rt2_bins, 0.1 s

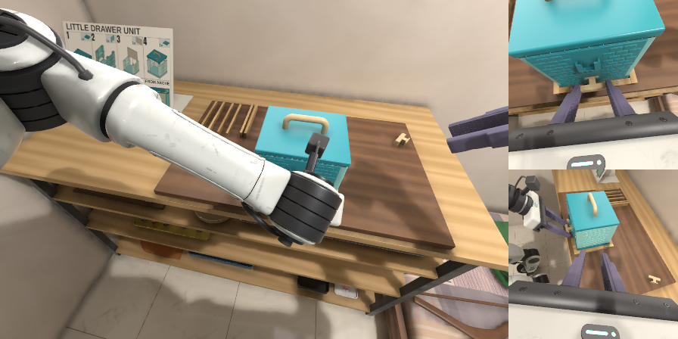R 419 -330 265, 40 58 -71, 82 -57 0, 34. L 427 -90 84, 59 -14 -80, -23 -97 0, 55. Base. Camera 149 -1 487, 67 -1 -74, -1 -100 0

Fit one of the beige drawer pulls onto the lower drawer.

0 132 117 121 124 131 124 188 128 128 128 128 128 128 108 128 128 128
